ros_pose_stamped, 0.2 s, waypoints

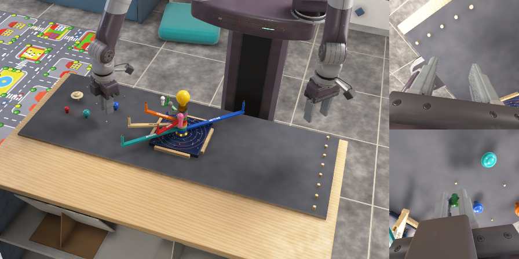R 479 -377 76, 0 0 -100, -52 -85 0, 18. L 381 288 179, 0 0 -100, 76 -66 0, 54. Base. Camera 1635 268 1156, -72 -21 -67, -32 95 5
right_pose: {position: {x: 0.4786, y: -0.3767, z: 0.0757}, orientation: {x: -0.963, y: 0.270, z: -0.001, w: 0.001}}
right_gripper: {position: 0.0179}
left_pose: {position: {x: 0.3806, y: 0.2882, z: 0.1792}, orientation: {x: -0.910, y: -0.415, z: -0.002, w: 0.001}}
left_gripper: {position: 0.0541}
base: {forward: 0.0000, left: 0.0000, turn_left: 0.000}

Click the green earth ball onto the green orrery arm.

right_pose: {position: {x: 0.4692, y: -0.3480, z: 0.1139}, orientation: {x: -0.961, y: 0.277, z: 0.002, w: 0.002}}
right_gripper: {position: 0.0004}
left_pose: {position: {x: 0.3808, y: 0.2883, z: 0.1791}, orientation: {x: -0.910, y: -0.415, z: -0.002, w: 0.000}}
base: {forward: 0.0000, left: -0.0001, turn_left: 0.000}
